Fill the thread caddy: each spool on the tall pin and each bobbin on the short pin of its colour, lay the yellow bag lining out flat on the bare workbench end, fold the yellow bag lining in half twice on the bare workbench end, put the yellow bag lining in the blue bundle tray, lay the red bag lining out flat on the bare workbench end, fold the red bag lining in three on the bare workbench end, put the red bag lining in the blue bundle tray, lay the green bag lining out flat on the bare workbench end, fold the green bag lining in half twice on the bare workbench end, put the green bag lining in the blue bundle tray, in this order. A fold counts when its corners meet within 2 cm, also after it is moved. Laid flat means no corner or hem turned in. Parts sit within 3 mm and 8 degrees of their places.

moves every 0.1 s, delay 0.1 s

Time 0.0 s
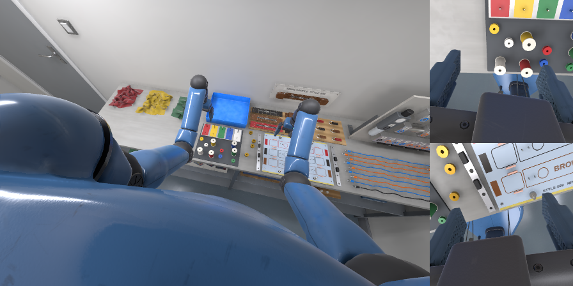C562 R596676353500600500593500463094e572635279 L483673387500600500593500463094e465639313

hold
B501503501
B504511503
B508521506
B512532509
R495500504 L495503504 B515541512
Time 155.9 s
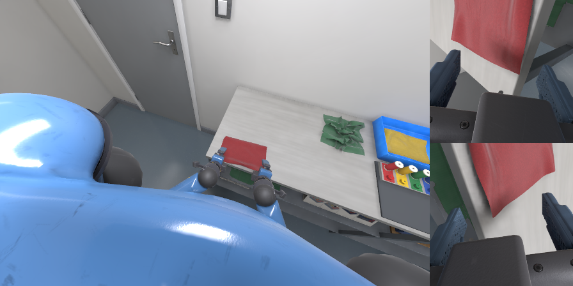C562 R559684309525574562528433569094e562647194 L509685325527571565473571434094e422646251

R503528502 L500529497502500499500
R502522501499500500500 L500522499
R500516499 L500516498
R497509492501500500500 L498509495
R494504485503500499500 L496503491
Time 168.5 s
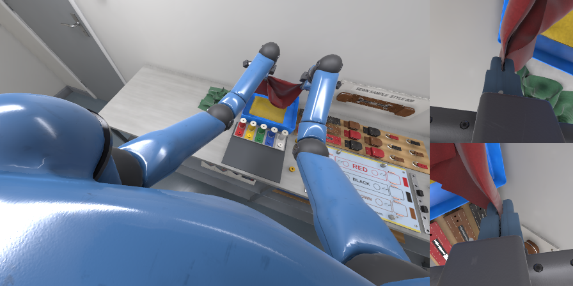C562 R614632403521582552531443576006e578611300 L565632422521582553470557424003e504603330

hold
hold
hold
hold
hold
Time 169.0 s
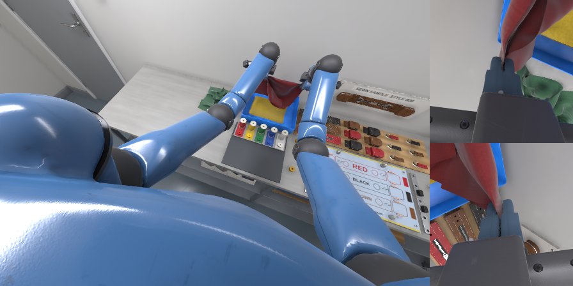C562 R614632403521582552531443576006e578611300 L565632422521582553470557424003e504603330

hold
hold
hold
hold
hold
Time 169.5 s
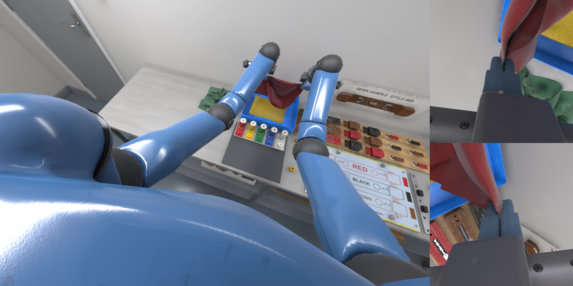C562 R614632403522582552531443576006e578611300 L565632422521582553470557424003e504603330

hold
hold
hold
hold
hold
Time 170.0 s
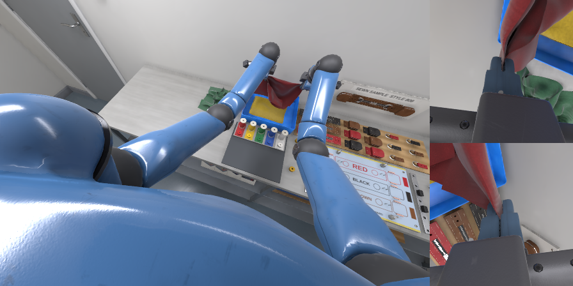C562 R614632403521582552531443576006e578611300 L565632422521582553470557424003e504603330

hold
hold
R502507509 L502507508503500499500
R504515519499499500500 L503515517505499498500
R505522522 L503522520505499498500
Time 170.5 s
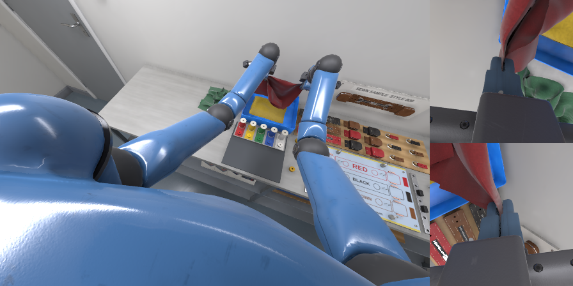C562 R614635406521583552531444577006e579607303 L566635425522581555470559425003e504602332

R504526521499499501500 L503526519505500498500
R503529516499499501500 L503528515505500498500
R498534501497500501500 L499534501501500500500
R493540485494500502500 L494541485495500502500
R490542474491500504500 L491542474490500504500
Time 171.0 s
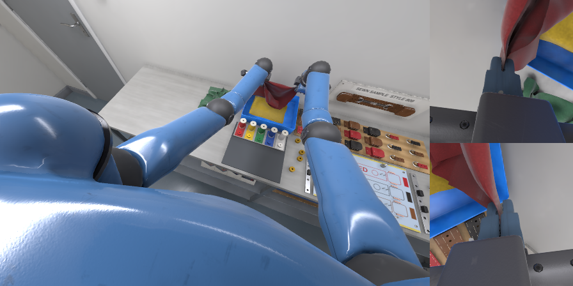C562 R615651411519586548531448580006e579600306 L566651430523578559472563428003e504602332

R490539471489500505500 L489539470488500505500
R490537471488500504500 L489536470487500505500
R489534472488500504500 L490533472488500504500
R489530473489500504500 L490530474489500504500
R491527475491500504526 L490528475490500504529
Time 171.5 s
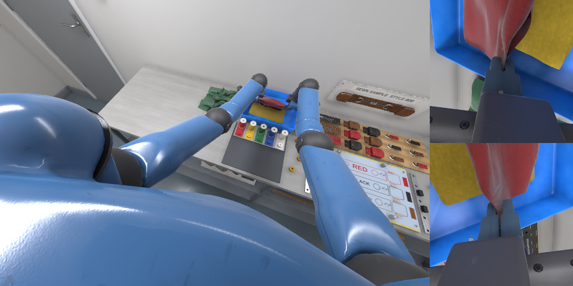C562 R609672396512595529534468588006e578607303 L560672415516590540468544416003e502608329

R492523478492500503500 L492523478492500504500
R494518482493500502500 L494518482493500503500
R496510490496500502500 L496509490
R499502497
R500497500 L499498500
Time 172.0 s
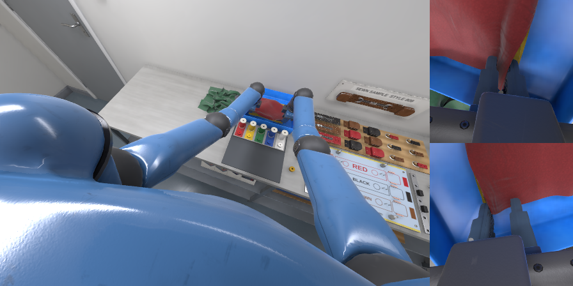C562 R606682387507598518536480591032e578609302 L557682406511595530466532412032e501611327

L499497499499500500500
R498497495497500501500 L498498495497500501500
R496496490495500501500 L497496491494500502500
R496490489494500502500 L496490489491500503500
R496482488494500502514 L495481489490500504514
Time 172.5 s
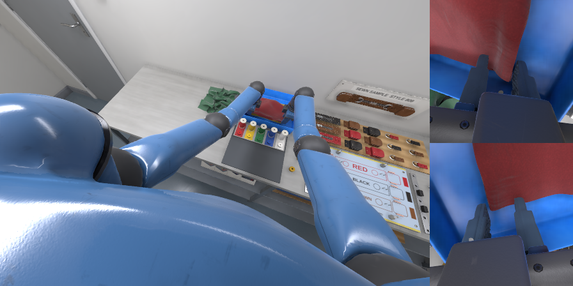C562 R604679384505599512536487592032e578609301 L555679403509597521465523409032e502609328

R498467491 L495468491491500504500
R500460492499500501500 L495460494493500503500
R501466493 L495465496495500502500
R501477495 L496476497497500501500
R501489497 L497489498
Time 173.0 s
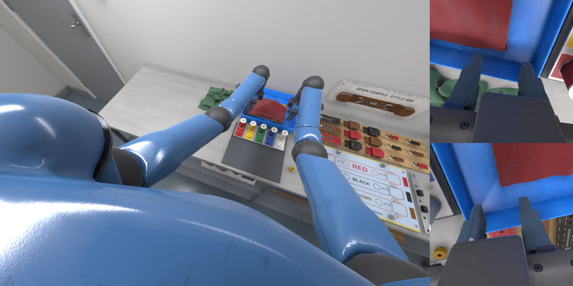C562 R604663380504599510536490593046e578613299 L553662400504599510464511407046e502605331

hold
hold
hold
hold
hold
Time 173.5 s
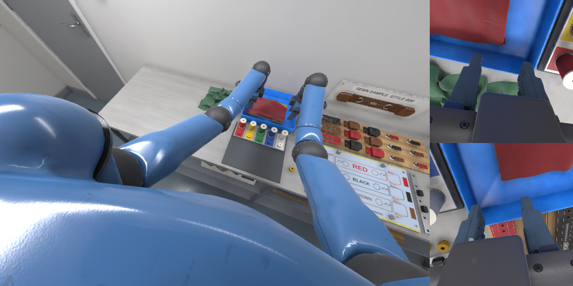C562 R605662380504599509536490593046e578613299 L552662400504599510464510407046e502606330

B502498500
B507494500
B513489501
B519484502
B522480502
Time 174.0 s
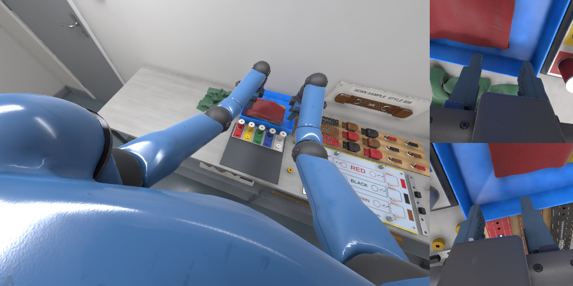C562 R605661380504599510536490593046e579613300 L553662400504599510464511407046e503606331

B523479502
B521481501
L499498499 B517485501
B511491501
hold
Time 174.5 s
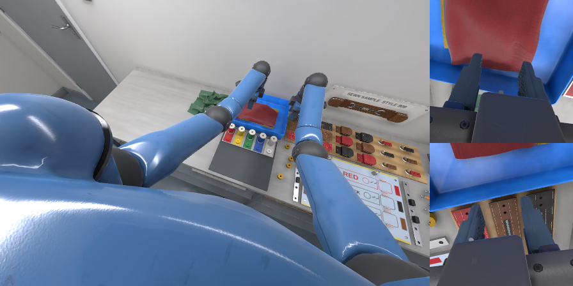C562 R604662380503600509536490593046e577613299 L552662400503599510464510407046e501606330

hold
hold
hold
hold
hold
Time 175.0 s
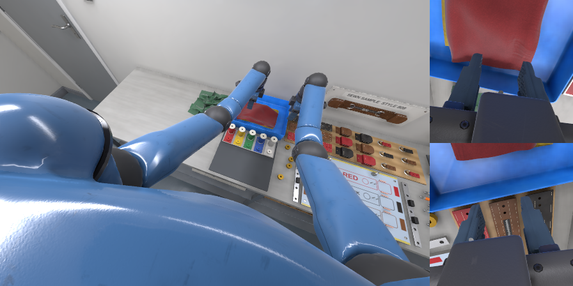C562 R605662380504599510536490593046e578613299 L553662400504599510464511407046e503606331

hold
hold
hold
R488505499499500500488 L493506498499500500488
R477514499497500501500 L486514498497500501500
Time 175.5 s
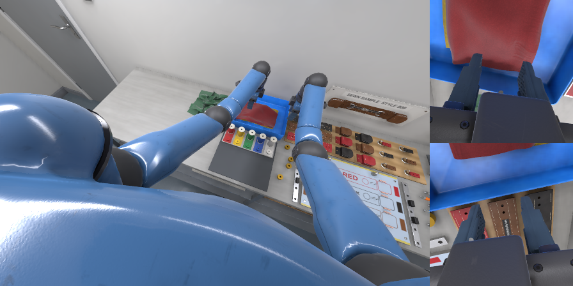C562 R603663380503600509536490593046e577613299 L552663400504600509464510407046e502607331

R467521499495500502500 L480520497495500502500
R462523500495501502500 L477523497494501502500
R465520499496501502500 L480521497495501502500
R474514499497500501500 L485514498497500501500
R487507499 L493506498
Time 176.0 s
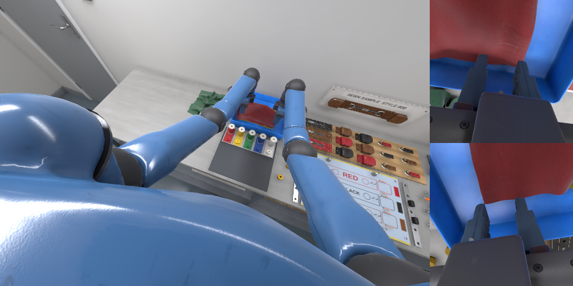C562 R586674379500600501537499593034e569614300 L541674398501600500463501407034e497609331

L498502499
hold
hold
R498505496 L498505493
R496512493 L495511487
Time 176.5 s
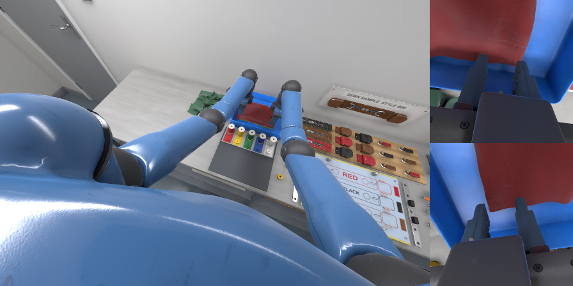C562 R584675379500600501537499593034e568615300 L540675397501600501463501407034e496612330

R497516493 L495515487
R498516495 L497515492
R499515497 L499515496
R500513499 L500514499
R500508500 L500508500
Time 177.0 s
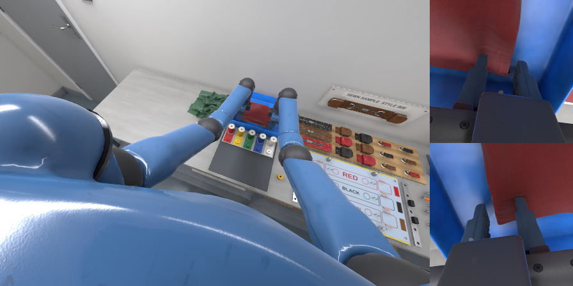C562 R583684377500600500537499593034e568617298 L539684394500600500463500407034e494617327

R500502500
hold
hold
hold
R500501500 L500501500
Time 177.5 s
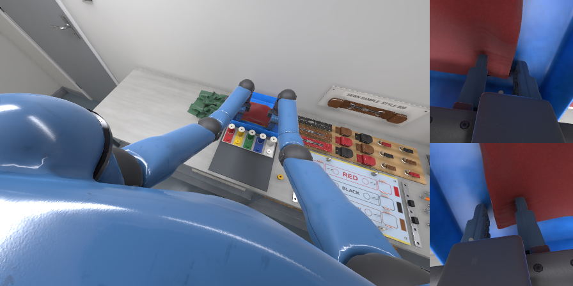C562 R583684377500600501537499593034e568617298 L539684394500600500463501407034e494617327

R500502500500500500492 L500502500500500500492
R500501501
R501500502500500500483 L500500500500500500483
R501499502 L500499500
R501499502500500500475 L500499500500500500493
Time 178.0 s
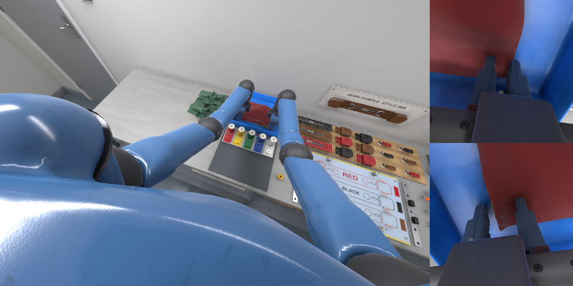C562 R584685377500600500537500593021e568616299 L539685394500600500463500407017e494617327

hold
R501500501500500500492 L501500501500500500491
R501500502
L500499500
hold
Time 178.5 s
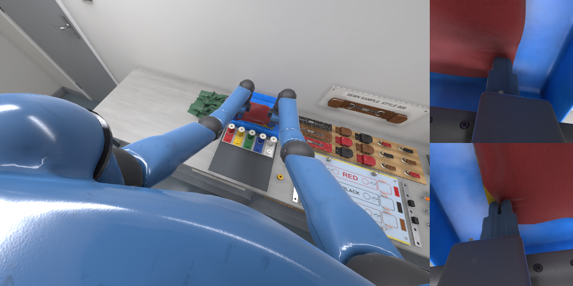C562 R584685378500600500537499593002e569614301 L539685394500600500463500407000e495616328

hold
R499491500 L500494499
R497482501 L500488499500500500536
R497476503 L501485499
R497475504 L502484498
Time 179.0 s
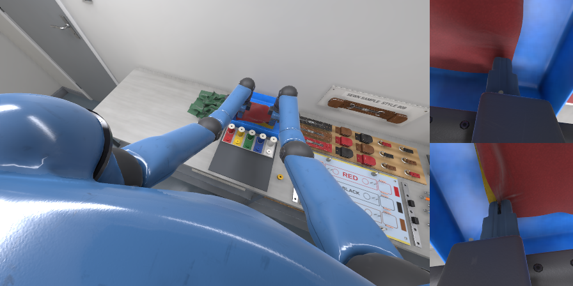C562 R583678379500600501537499593002e568615300 L539680394500600500463501407000e494617327

R497477504 L503486498
R498482504 L503490498
R500490503 L501494499
hold
R500500499
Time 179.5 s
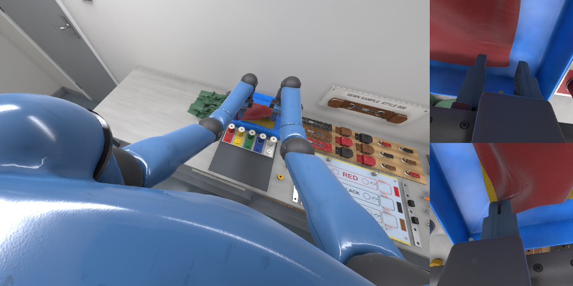C562 R583671381500600500537499593002e568612302 L540676393500600500463500407036e495617327

L500500500
hold
R499498500
R497492500
R495484501
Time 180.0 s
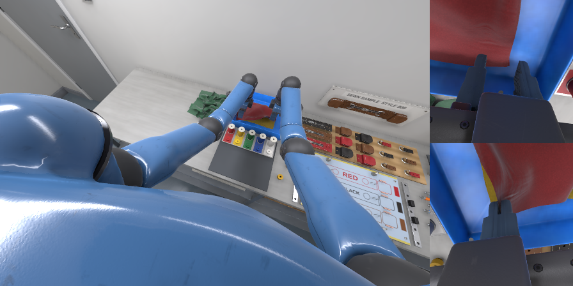C562 R582669381500600500537499593002e568612302 L540676393500600500463500407036e495617327

R493476502
R492471502
R492474502
R494482501
R497491500
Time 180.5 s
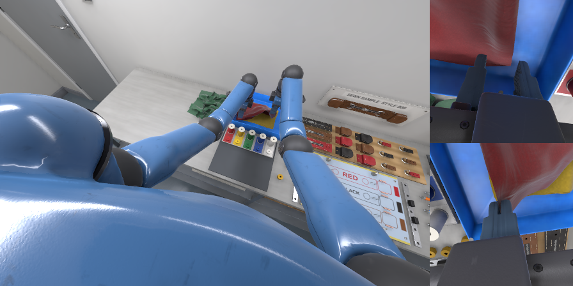C562 R578657382500600501537499593002e566610304 L540676393500600500463500407036e495617327

hold
hold
hold
hold
L500502497503500499497
L500503495507500498500
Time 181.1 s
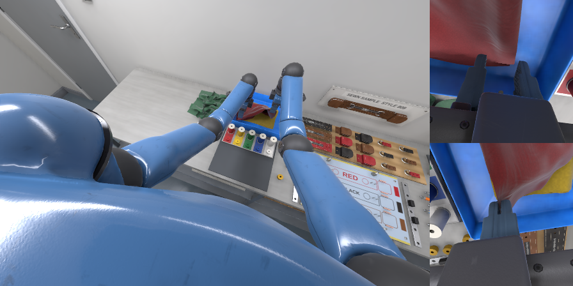C562 R578656382500600500537499593002e566610304 L540676393501600502463502407036e494618326

L500504493509500497500
L501505493510500496500
L502509494509500496500
L502513496506500497500
L502515499503500499500
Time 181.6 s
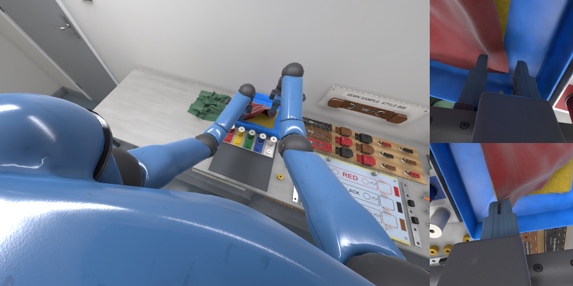C562 R578656382500600501537499593002e566610304 L541680390507598518464519409033e490631315

L502515500501500500492
L502508501
L501502501500500500490
L501499502500500500490
L500500502500500500494
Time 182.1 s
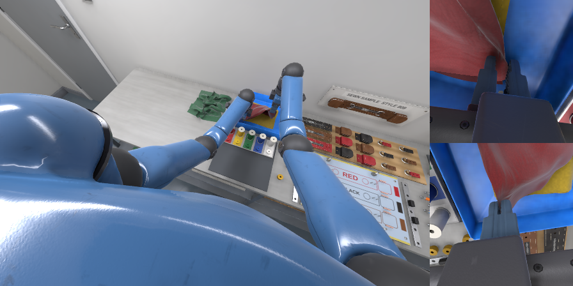C562 R578656382500600500537499593002e566610304 L542684390507598518464520409015e490630315

R500499500 L500500502
L500500501500500500495
L500500501
L500502501
hold
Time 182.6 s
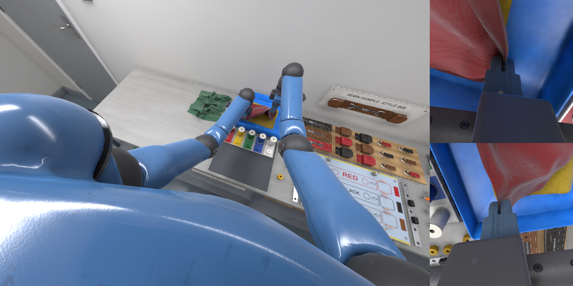C562 R578656382500600500537499593002e566610304 L542684392508598519464520409003e490630316

hold
L500502500500500500490
hold
hold
hold
R502498500502500500500 L498492500499500501500
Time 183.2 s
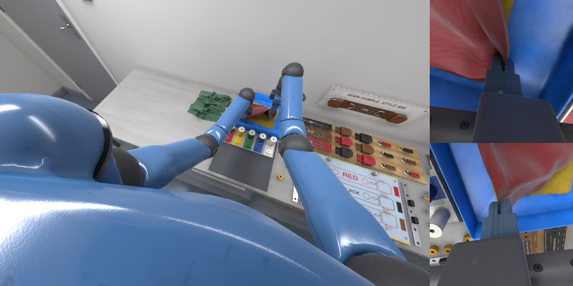C562 R578656382500600501537499593002e566610304 L543684392508598519464521409003e490630316

R504495499504500499500 L497480502
R507492499506500497500 L497469506
R508490500507500497500 L498461509
R509489502506500498500 L498457512
R510488506505500498500 L498458515
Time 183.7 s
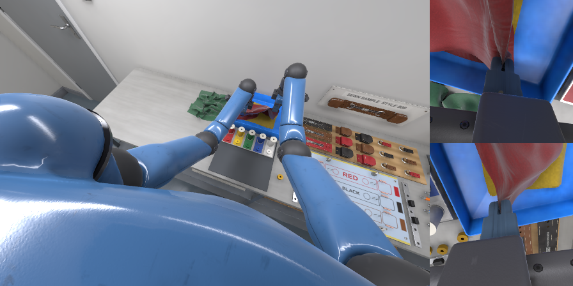C562 R581652382504599510537489592002e567615300 L541669395507598519464520409002e492625320

R510487508505500498500 L498459518
R510485509505500498500 L498458519500500500500
R510480509504500498500 L500457517501500500500
R509474510504500498500 L501457516502500499500
R507467511504500498500 L502457515503500499500
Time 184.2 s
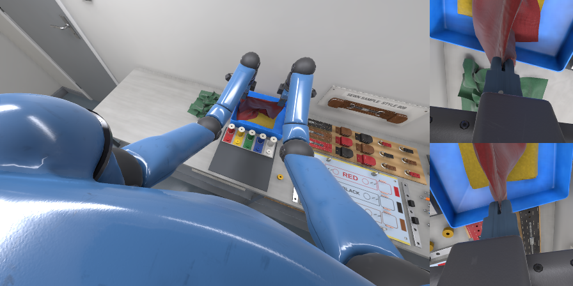C562 R587643386507598518536480591002e569612302 L541646404508598519464521409002e495613330

R506462512504500498500 L503457515503500499500
R507459513504501498500 L504456515503500499500
R507457513504501498500 L504456515504500499500
R506455512504500498500 L504455513505499499500
R505453510504500498500 L503454511505499498500
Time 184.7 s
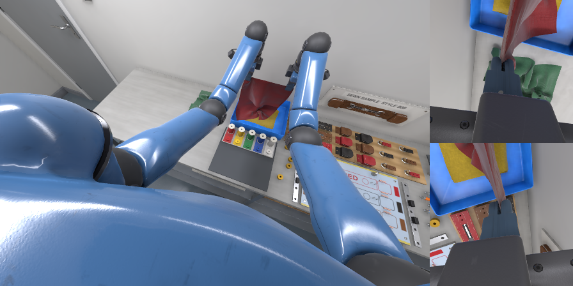C562 R590622394510596526536472589002e570599309 L543622412510596525464527411002e499598337

R504451507504500498500 L502452508504500498500
R503451504504500498500 L500451506504500499500
R503451502505500498500 L500451504505500499500
R502452501505501498500 L500453502505500498500
R502462501503501498500 L499462502504500498500
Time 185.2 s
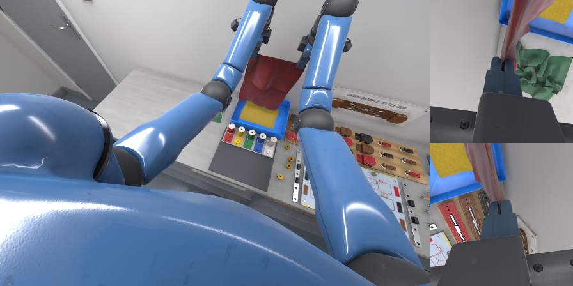C562 R591595397513593534534464587002e571586313 L545595416513593533465536413002e502585341

R501474500502500499500 L499474501503499499500
R501486500501500499500 L499487501
hold
hold
hold
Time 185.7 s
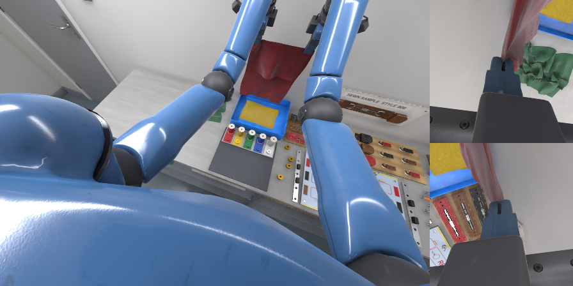C562 R592585397514592536534461586002e571581315 L545586416515592536466539414002e502581342

hold
hold
hold
hold
hold
